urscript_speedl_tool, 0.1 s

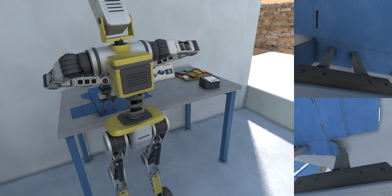R -68 518 1185, -32 93 -16, 83 36 42, 0. L -298 560 1072, 0 100 0, 90 0 44, 50. Base. Camera 575, -3 42 91, 100 8 0

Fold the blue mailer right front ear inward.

speedl(in_tool([0.002, -0.084, -0.012, 0.72, 0.00, 0.00]), a=5) # right
rq_move(255) # right
speedl(in_tool([0.000, 0.000, 0.000, 0.00, 0.00, 0.00]), a=5) # left
rq_move(138) # left
set_base([0.000, 0.000, 0.00])
